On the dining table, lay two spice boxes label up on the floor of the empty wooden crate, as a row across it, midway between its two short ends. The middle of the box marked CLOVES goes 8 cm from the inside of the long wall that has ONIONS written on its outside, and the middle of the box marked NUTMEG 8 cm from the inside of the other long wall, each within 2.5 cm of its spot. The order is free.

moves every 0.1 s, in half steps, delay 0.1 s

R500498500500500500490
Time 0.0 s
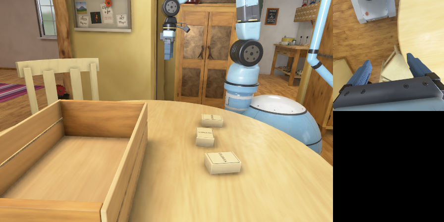C520 R503532531500600500486500401094e585399543

R507502489
R517508470500500503500
R529514447501498507500
R536520431501498507500
R541524418501498507500
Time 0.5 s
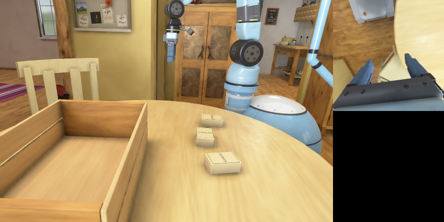C520 R507535523497600500487500401084e586399543

R545528414501498510500
R546526412501498510500
R544526413499498508500
R544528413499498508500
R544528413499498508500
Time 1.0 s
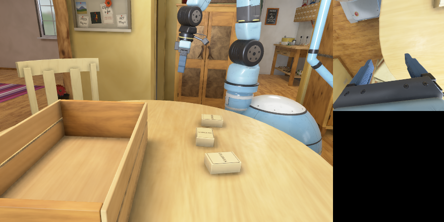C520 R519543499489599501488500401084e587399538

R544526413501498507500
R545526414502498509500
R544528413501498510500
R544528413499498508500
R544526413499498508500
